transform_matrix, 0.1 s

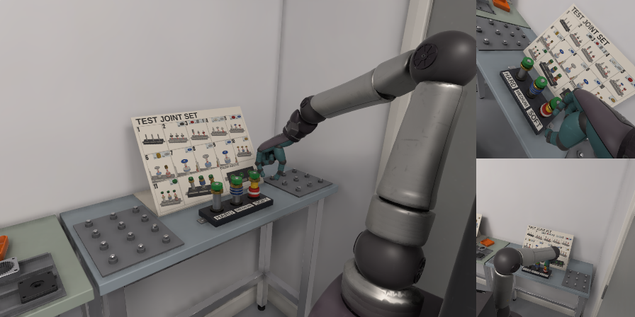R 450 -177 90, 0 0 -100, 97 25 0, 19, tips 16 22 124, 15 67 125, 7 45 63, -10 43 56, -22 42 51. Base. Camera -28 547 428, 61 -73 -32, -76 -65 3
matrix: -0.246 0.969 -0.002 0.450 0.969 0.246 0.001 -0.177 0.001 -0.002 -1.000 0.090; gripper: 0.019; thumb: 0.016 0.022 0.124; index: 0.015 0.067 0.125; middle: 0.007 0.045 0.063; ring: -0.010 0.043 0.056; little: -0.022 0.042 0.051
base: 0.000 0.000 0.000

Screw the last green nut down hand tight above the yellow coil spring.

matrix: -0.255 0.967 -0.006 0.456 0.967 0.255 0.003 -0.157 0.004 -0.005 -1.000 0.088; thumb: 0.015 0.022 0.123; ring: -0.011 0.042 0.056; little: -0.021 0.041 0.051
base: 0.000 0.000 0.001
